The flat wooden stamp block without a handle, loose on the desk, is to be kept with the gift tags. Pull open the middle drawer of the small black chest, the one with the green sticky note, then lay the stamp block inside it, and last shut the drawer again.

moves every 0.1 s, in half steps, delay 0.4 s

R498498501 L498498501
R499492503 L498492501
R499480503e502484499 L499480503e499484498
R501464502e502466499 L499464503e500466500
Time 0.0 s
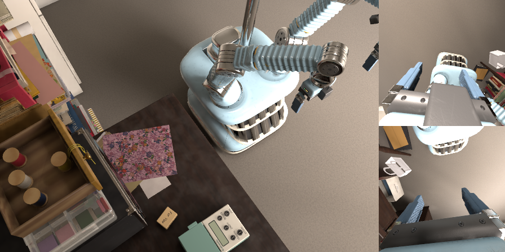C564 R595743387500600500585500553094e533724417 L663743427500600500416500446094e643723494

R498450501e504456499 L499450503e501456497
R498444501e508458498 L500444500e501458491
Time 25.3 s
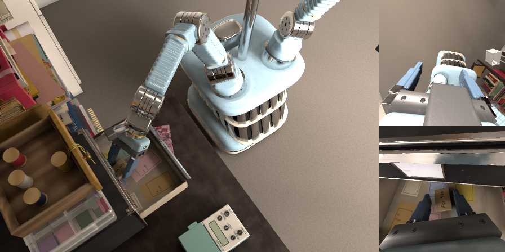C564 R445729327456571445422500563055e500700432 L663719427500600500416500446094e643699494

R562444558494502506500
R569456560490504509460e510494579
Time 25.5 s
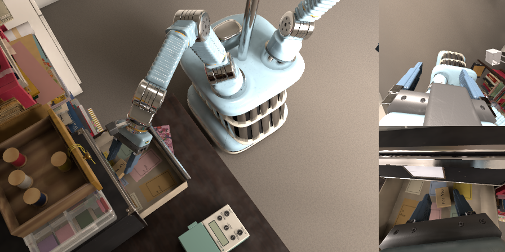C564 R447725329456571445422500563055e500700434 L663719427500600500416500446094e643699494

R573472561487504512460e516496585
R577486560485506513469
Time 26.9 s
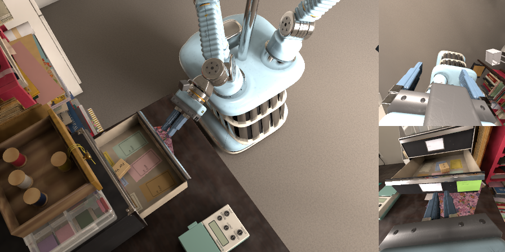C564 R478730354435537434429500570014e512699473 L663719427500600500416500446094e643699493

R450496467
R445496465
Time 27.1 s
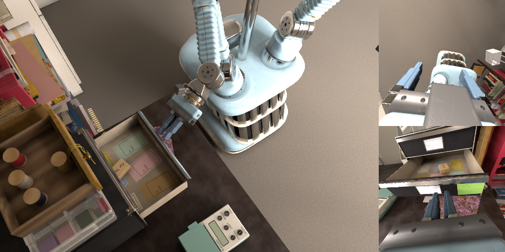C564 R475730352435537434429500570014e512698471 L663719427500600500416500446094e643699493

R444496463
R444496463
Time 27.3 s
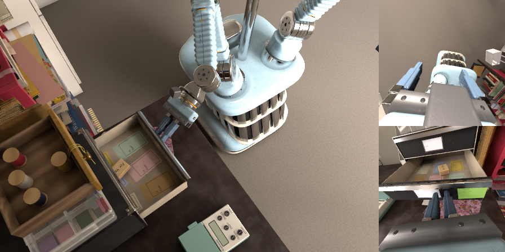C564 R472731350435538434429500570014e511698469 L663719427500600500416500446094e643699493

R442496461
R442496461
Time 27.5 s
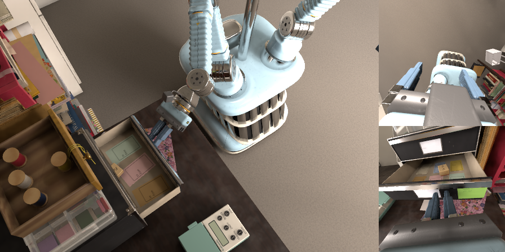C564 R467730346435538434429500570015e510697465 L663719427500600500416500446094e643699493

R444496463
R444496463
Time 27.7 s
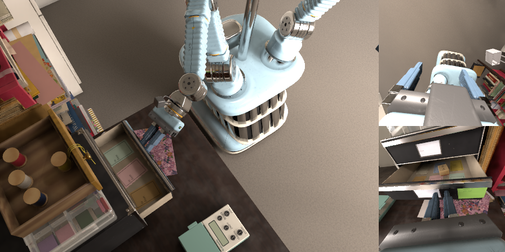C564 R461730342435538434429500570014e509697461 L663719427500600500416500446094e643699493

R453496469
R464496478
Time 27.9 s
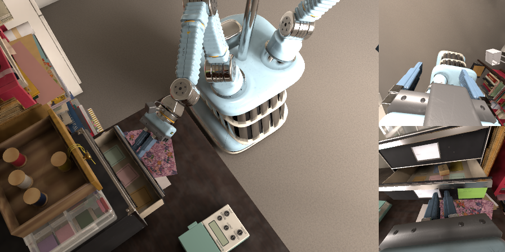C564 R455730338435538434429500570014e507697456 L663719427500600500416500446094e643699494

R477496486
R485496492
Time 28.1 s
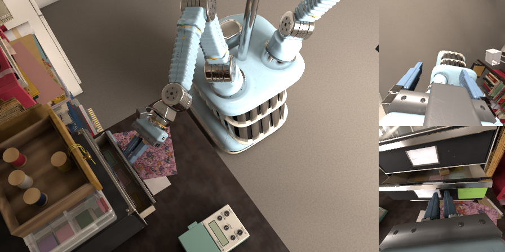C564 R449730333435538434429500570015e506697451 L663719427500600500416500446094e643699494

R491496497
R493496498
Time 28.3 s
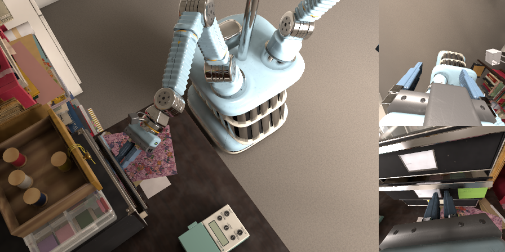C564 R444731330435538434429500570014e505697446 L663719427500600500416500446094e643699494

R496496499
R496496501
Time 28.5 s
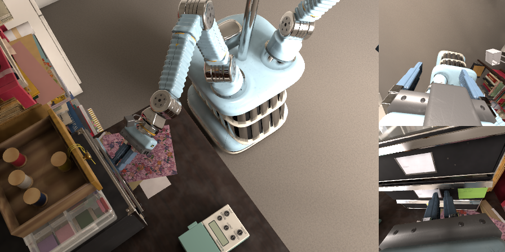C564 R442730329435538434429500570015e504697443 L663719427500600500416500446094e643699494

R498496501
R498496501
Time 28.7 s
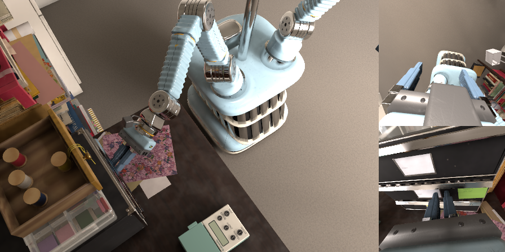C564 R441730328435538434429500570014e504698443 L663719427500600500416500446094e643699494

R498496501
R498496501
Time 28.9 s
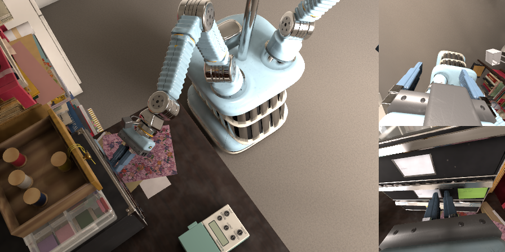C564 R441731328435538434429500570014e504698442 L663719427500600500416500446094e643699494

hold
hold
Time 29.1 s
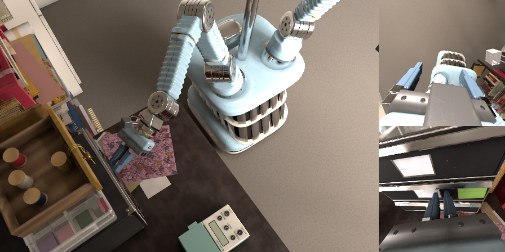C564 R441730328435537434429500570015e504698442 L663719427500600500416500446094e643699494

R512496511
R527494521
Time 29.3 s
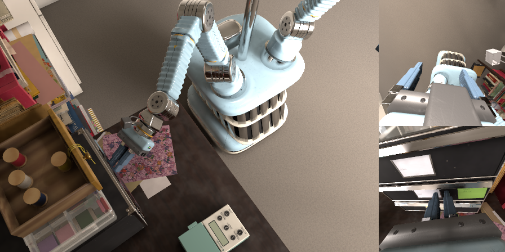C564 R440730328435538434429500570014e504698442 L663719427500600500416500446094e643699494

R545488532
R557484541500500500536
R560478544
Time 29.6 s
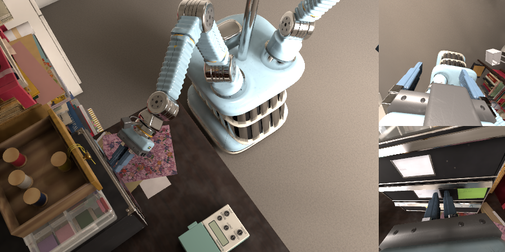C564 R440730327435538434429500570014e504698442 L663719427500600500416500446094e643699494

R555474542
R544474534
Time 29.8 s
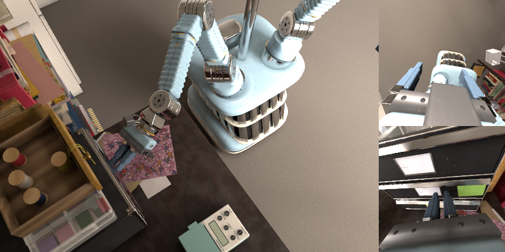C564 R443730329435537434429500570014e504697444 L663719427500600500416500446094e643699493

R533478525e512498526
R519486513
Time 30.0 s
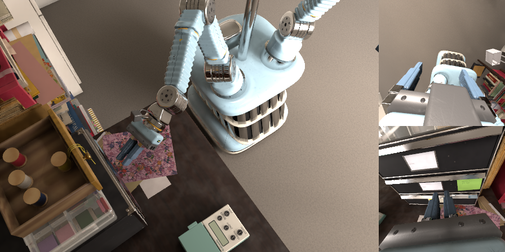C564 R449729333435537434429500570020e506697449 L663719427500600500416500446094e643699493

hold
hold
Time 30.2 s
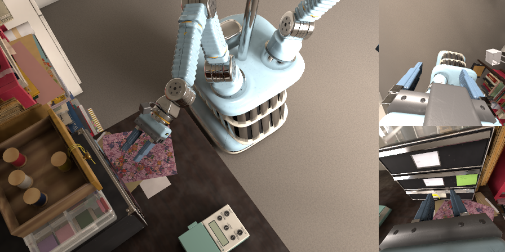C564 R454727337435537434428500570049e507697455 L663719427500600500416500446094e643699493

hold
hold
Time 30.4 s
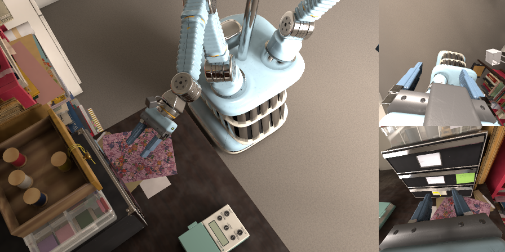C564 R458725340435537434428500570050e508697458 L663719427500600500416500446094e643699493

hold
hold
